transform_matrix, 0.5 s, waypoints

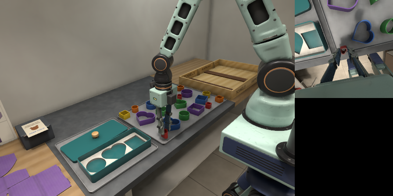R 351 138 60, 0 0 -100, 1 -100 0, 26. Base. Camera -110 632 535, 67 -60 -44, -68 -73 -6
matrix: 1.000 0.008 -0.002 0.351 0.008 -1.000 -0.004 0.138 -0.002 0.004 -1.000 0.060; gripper: 0.026
base: 0.000 0.000 0.000

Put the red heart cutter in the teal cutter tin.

matrix: 0.958 0.286 -0.008 0.358 0.286 -0.958 -0.002 0.162 -0.008 -0.001 -1.000 0.106; gripper: 0.016
